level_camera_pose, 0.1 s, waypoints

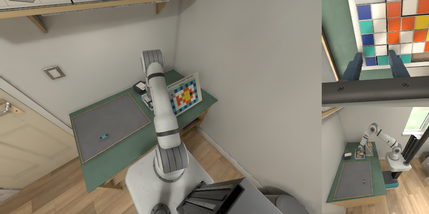R -84 780 655, 0 100 -1, 81 0 59, 47. Base. Head -36 51. Camera 827, 0 78 63, 100 0 0
R479695414500600499581500559047 B500500500 E500500

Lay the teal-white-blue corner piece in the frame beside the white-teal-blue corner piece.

R474688410501600499581500559073 E502499
